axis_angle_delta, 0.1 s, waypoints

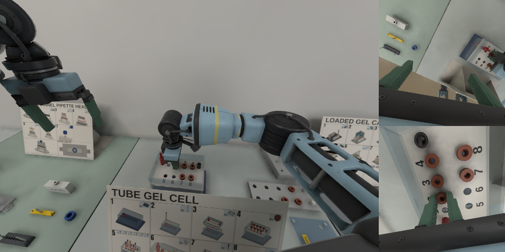R 487 -14 961, 1 -1 -100, -96 27 -1, 19. L 470 239 1212, 0 0 -100, 0 -100 0, 110. Base. Camera 155 -14 1405, 79 -13 -60, -17 -99 0

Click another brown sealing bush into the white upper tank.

right position: 0.0 0.0 0.3; rotation: 0.59 0.75 -0.29 0.8; gripper: 0.0
left position: 0.0 0.0 0.2; rotation: 0.59 0.73 0.35 0.1
base: 0.0 0.0 0.0
